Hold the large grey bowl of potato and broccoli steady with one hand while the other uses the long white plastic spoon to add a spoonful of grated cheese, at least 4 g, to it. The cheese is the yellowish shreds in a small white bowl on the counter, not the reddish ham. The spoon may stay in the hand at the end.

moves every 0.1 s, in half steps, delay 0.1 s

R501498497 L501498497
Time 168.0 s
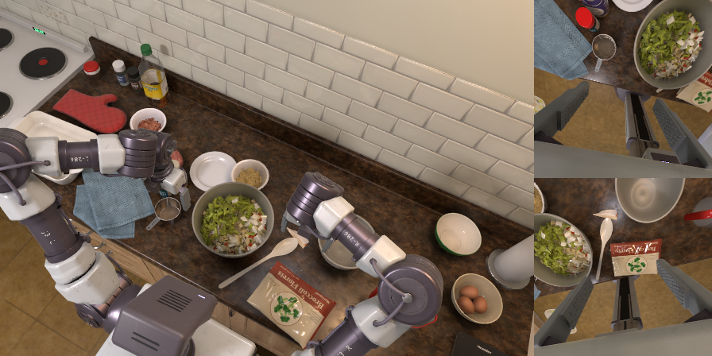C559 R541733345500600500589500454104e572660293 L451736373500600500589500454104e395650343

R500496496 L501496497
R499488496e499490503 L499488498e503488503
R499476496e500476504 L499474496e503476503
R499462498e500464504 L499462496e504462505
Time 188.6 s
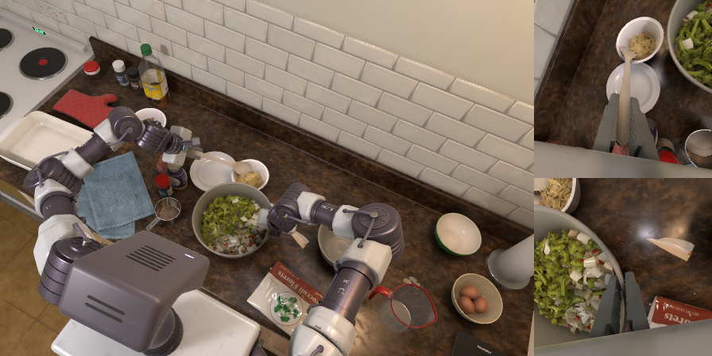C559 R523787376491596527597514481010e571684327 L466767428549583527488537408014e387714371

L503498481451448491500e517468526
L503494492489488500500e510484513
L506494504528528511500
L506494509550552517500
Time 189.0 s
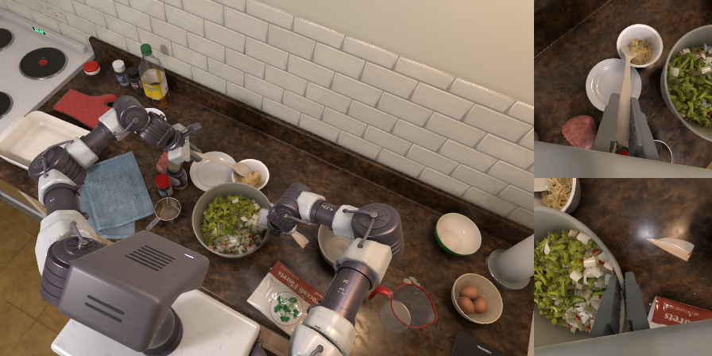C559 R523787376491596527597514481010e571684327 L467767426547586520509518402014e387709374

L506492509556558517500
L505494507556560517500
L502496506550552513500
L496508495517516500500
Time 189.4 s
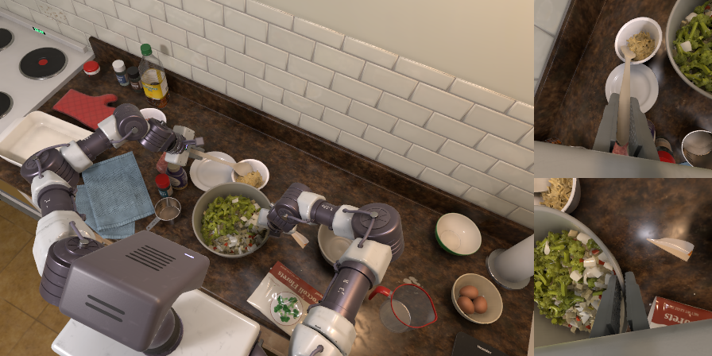C559 R523787376491596527597514481010e571684327 L468766428548582531472548417014e383709371

L488520485481478484500
L486524482457456478500
L489524478449450475500
L492526475448452471500
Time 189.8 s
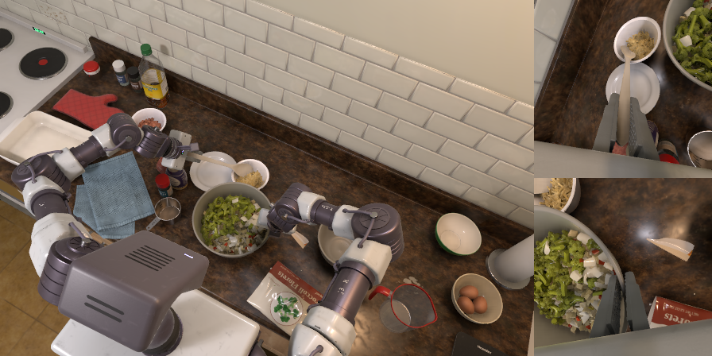C559 R523787376491596527597514481010e571684327 L466769427552579531481547414014e379711368

L495530476458462469500
L497528488505500479500
L499522498556538495500
L501510504582554506500
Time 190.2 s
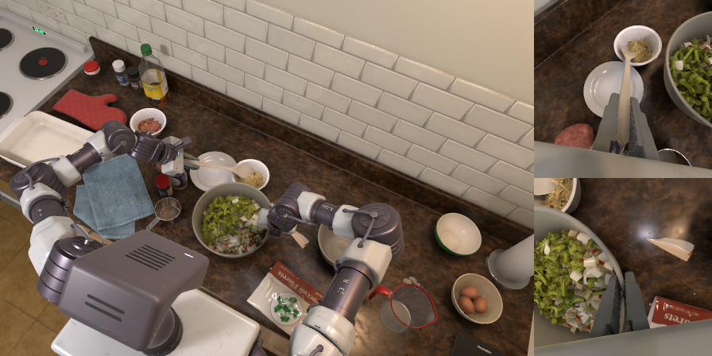C559 R523787376491596527597514481010e571684327 L464775424561575526508526404014e376715363

L504502505585552514500
L506496504587552519500
L505494502578546519500
L500498496526514507500
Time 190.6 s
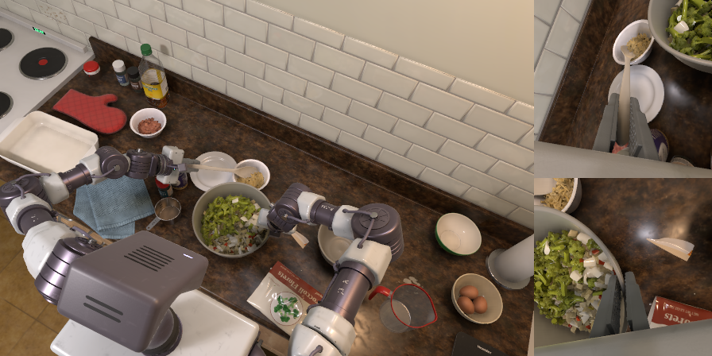C559 R523787376491596527597514481010e571684327 L465777425569558543469578445014e369717355

L496506489471482492500
L495510483440464485500
L497510482433460483500
L498508477428460481500
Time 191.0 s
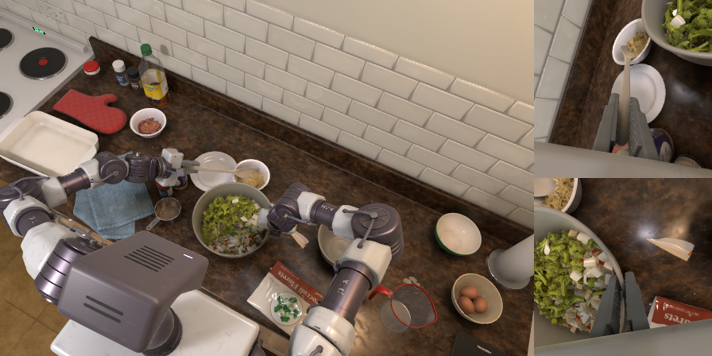C559 R523787376491596527597514481010e571684327 L464778424568560541477571433014e369717355

L499508475423458479500
L502504471425458480500
L504500473433462483500
L503498480460478490500
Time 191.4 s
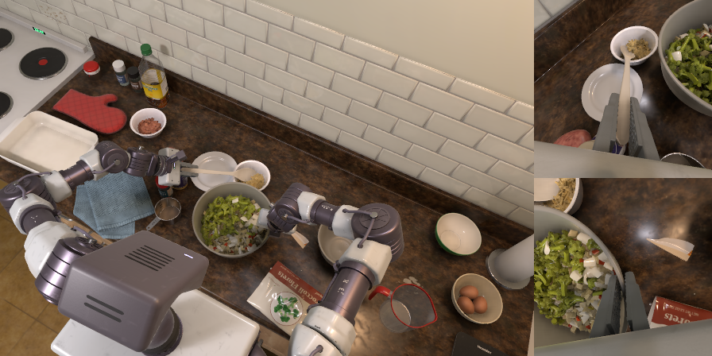C559 R523787376491596527597514481010e571684327 L464780419567569526514523404014e373718358

L502498488483492496500
L502498495
hold
hold
